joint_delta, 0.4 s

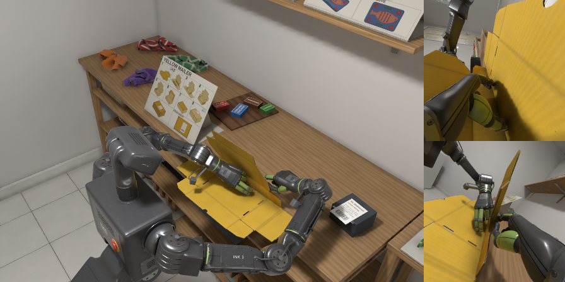R joints 73 35 -50 62 124 -87 -69, 543 -143 916, -3 46 -89, -9 88 47, 0, tips 33 78 95, 28 112 120, 5 40 64, -10 37 59, -22 38 55. L joints 76 36 -76 115 51 -53 -15, 504 2 858, 66 -1 -76, -5 100 -5, 89, tips 15 5 124, 23 -99 125, 7 -98 125, -10 -40 66, -21 -39 59. Torso joints 267. Base. Camera -325 -884 2022, 48 63 -61, 79 -61 0

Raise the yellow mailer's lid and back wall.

R506502492513489482507500t500500501i503497501m500500501r500500500l500500500 L495498491493505500494485t508497501i507502500m500500500r500500499l500500501 B500500500
